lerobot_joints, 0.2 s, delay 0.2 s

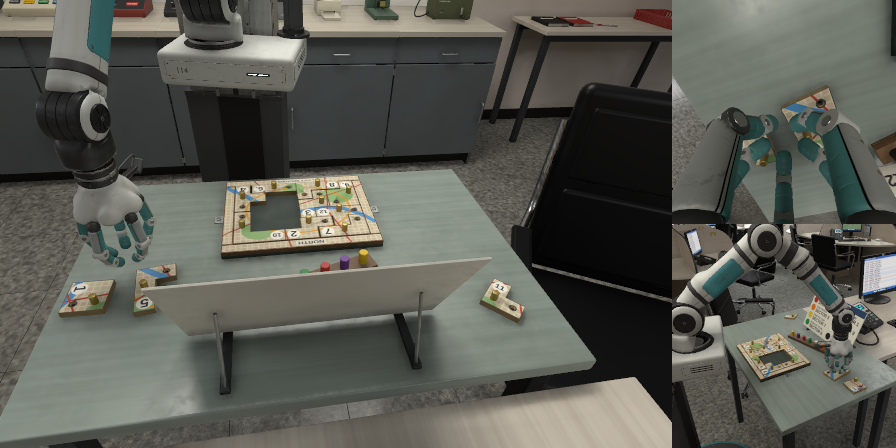R joints 2 44 97 0 39 -34, 619 -21 74, -1 0 -100, 85 52 -1, 31, tips 0 -23 147, 22 -8 147, 14 19 146, -14 19 146, -22 -7 147. Torso joints 725. Base. Camera 1134 364 568, -79 -2 -62, -6 100 4
{"j1.pos": 2.3, "j2.pos": 44.5, "j3.pos": 96.6, "j4.pos": 0.3, "j5.pos": 39.3, "j6.pos": -33.8, "grip.pos": 19, "thumb_x.pos": 0.0, "thumb_y.pos": -23.3, "thumb_z.pos": 147.0, "index_x.pos": 22.2, "index_y.pos": -7.5, "index_z.pos": 146.8, "middle_x.pos": 13.9, "middle_y.pos": 18.8, "middle_z.pos": 146.4, "ring_x.pos": -13.9, "ring_y.pos": 18.9, "ring_z.pos": 146.3, "little_x.pos": -21.8, "little_y.pos": -7.4, "little_z.pos": 146.7, "t1.pos": 724.7, "forward.pos": 0.0, "left.pos": 0.0, "turn_left.pos": 0.0}

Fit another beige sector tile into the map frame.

{"j1.pos": 4.7, "j2.pos": 50.6, "j3.pos": 84.8, "j4.pos": 0.2, "j5.pos": 44.5, "j6.pos": -60.7, "grip.pos": 19, "thumb_x.pos": 0.0, "thumb_y.pos": -23.2, "thumb_z.pos": 147.0, "index_x.pos": 23.3, "index_y.pos": -7.2, "index_z.pos": 146.4, "middle_x.pos": 13.9, "middle_y.pos": 18.7, "middle_z.pos": 146.4, "ring_x.pos": -13.8, "ring_y.pos": 18.8, "ring_z.pos": 146.3, "little_x.pos": -22.8, "little_y.pos": -7.9, "little_z.pos": 146.4, "t1.pos": 724.7, "forward.pos": -0.1, "left.pos": -0.2, "turn_left.pos": 0.0}
